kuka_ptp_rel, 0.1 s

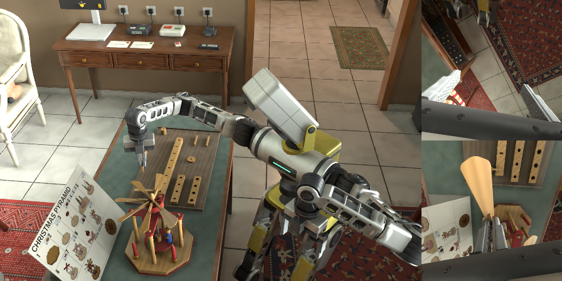R joints 113 81 -94 97 97 -107 -38, 381 -450 1077, 2 2 -100, -82 58 0, 5. L joints 117 60 -80 121 -59 111 -112, 311 230 1150, 0 0 -100, 0 100 0, 110. Torso joints 416. Base. Camera 1022 627 2097, -54 -59 -60, -72 69 -2

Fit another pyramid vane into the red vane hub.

R: PTP_REL {A1 0.15, A2 -2.62, A3 0.60, A4 0.65, A5 0.82, A6 -0.28, A7 11.35}
R: GRIP(0.0)
L: PTP_REL {A1 0.04, A2 0.02, A3 0.03, A4 0.06, A5 0.05, A6 0.01, A7 0.06}
